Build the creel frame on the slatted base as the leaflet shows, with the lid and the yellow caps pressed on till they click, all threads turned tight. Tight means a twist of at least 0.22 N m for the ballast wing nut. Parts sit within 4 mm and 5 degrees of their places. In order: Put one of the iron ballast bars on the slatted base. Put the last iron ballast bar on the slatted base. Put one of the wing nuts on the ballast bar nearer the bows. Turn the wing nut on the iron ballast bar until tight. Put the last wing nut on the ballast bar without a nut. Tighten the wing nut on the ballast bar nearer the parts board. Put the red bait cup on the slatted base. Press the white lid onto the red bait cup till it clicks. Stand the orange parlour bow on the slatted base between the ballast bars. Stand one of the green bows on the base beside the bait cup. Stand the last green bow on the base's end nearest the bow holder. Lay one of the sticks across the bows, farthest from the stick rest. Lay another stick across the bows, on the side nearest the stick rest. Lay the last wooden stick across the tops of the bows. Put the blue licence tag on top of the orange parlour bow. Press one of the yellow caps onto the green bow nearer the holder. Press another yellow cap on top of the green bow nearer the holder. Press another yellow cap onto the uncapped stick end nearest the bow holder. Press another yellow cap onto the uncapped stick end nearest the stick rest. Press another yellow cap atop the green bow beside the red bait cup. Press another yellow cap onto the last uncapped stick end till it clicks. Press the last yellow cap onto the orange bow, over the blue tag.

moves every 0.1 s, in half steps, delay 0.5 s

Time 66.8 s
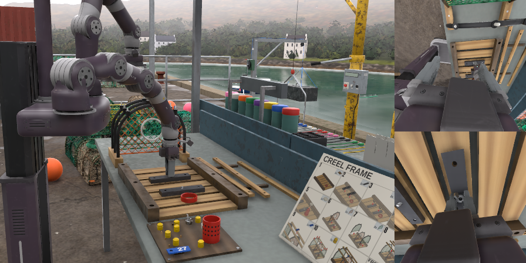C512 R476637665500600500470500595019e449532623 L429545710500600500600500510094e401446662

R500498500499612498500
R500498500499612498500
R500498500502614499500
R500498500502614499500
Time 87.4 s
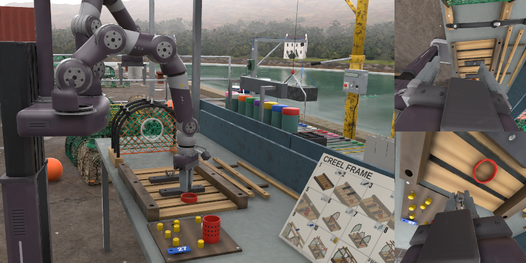C512 R495625592500600499544500590021e472503581 L429545710500600500600500510094e401446662

R491518571502448499500
R491518558502454499500
R492516543502466499500
R495510529502478499500
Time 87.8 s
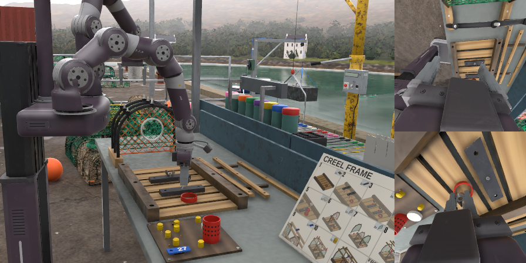C512 R493626610500600500500500600021e468505593 L429545710500600500600500510094e401446662

R498504513502488499500
hold
hold
hold
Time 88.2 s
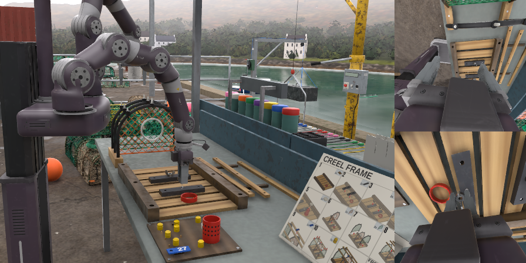C512 R491630625500600500464500593021e465512602 L429545710500600500600500510094e401446662

R497504499
R498508501
R498510501
R497508499
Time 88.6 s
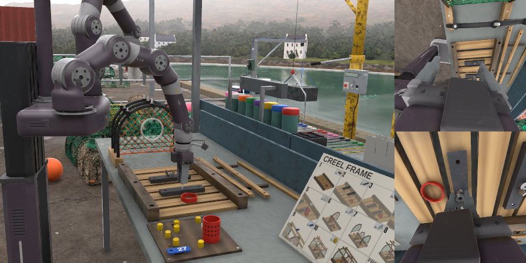C512 R491631628500600501457499590021e464514605 L429545710500600500600500510094e401446662

R497508499
R497510499
R497510499
R499508498
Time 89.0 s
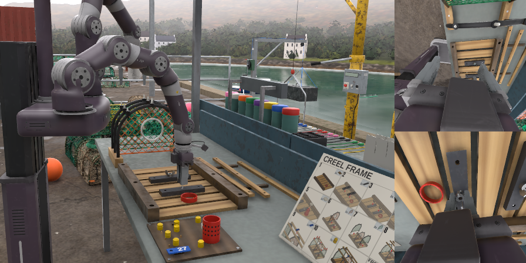C512 R491633628500600501457500590021e464515605 L429545710500600500600500510094e401446662

R499504498
R499498498
hold
hold
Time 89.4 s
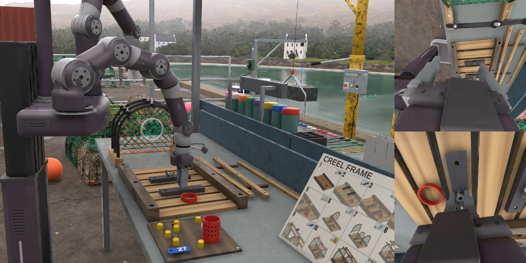C512 R490635628500600500457500590021e464517605 L429545710500600500600500510094e401446662

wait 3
R499498498500502500500
R499498498500534500500
R499500498500578500500
R499502498500604500500
R499502498500610500500
R499502498500612500500
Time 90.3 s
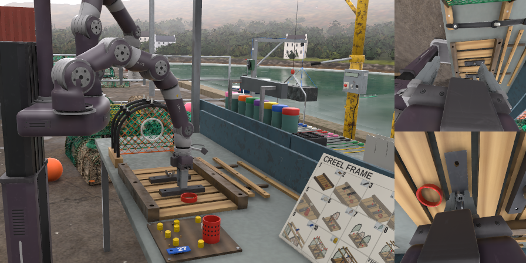C512 R490636628500600501457500590021e464518605 L429545710500600500600500510094e401446662

R499502498500612500500
R499502498500612500500
R499500498500612500500
R499500498501612502500
